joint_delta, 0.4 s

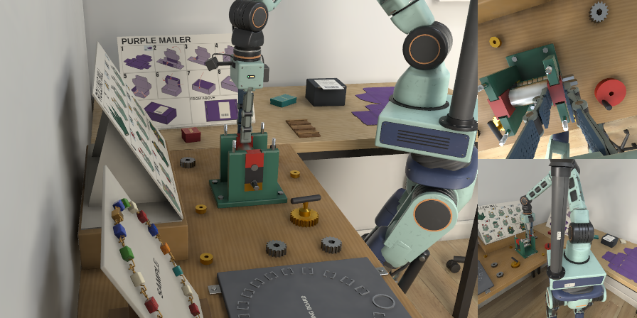R joints 1 37 52 109 -38 52 32, 394 286 144, 1 -1 -100, 60 -80 1, 23. Torso joints 389. Base. Camera -116 1446 633, 37 -83 -41, -91 -42 3

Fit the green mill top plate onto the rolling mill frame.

R500500500500500500500510 B500500500
